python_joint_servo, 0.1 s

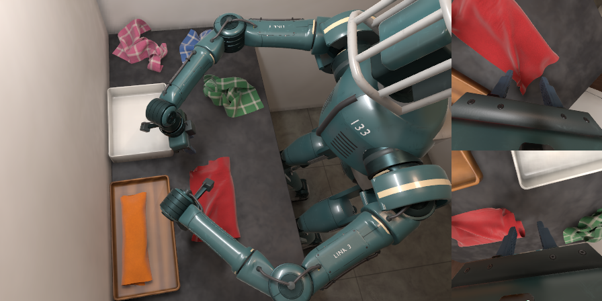R joints 84 18 -91 68 100 -98 50, 489 -92 100, -32 -1 -95, 1 -100 1, 43. L joints 80 27 -89 76 -84 96 -101, 477 144 75, -31 0 -95, -48 86 16, 56. Torso joints 320. Camera 511 372 1063, -12 -40 -91, -99 15 6
right.servo_j([1.465, 0.318, -1.584, 1.187, 1.743, -1.709, 0.873])
right.gripper.move(0.043)
left.servo_j([1.400, 0.479, -1.561, 1.324, -1.467, 1.677, -1.763])
left.gripper.move(0.056)
torso.move(0.320)

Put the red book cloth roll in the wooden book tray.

right.servo_j([1.483, 0.394, -1.574, 1.285, 1.727, -1.704, 0.896])
left.servo_j([1.409, 0.502, -1.562, 1.422, -1.490, 1.642, -1.544])
left.gripper.move(0.060)
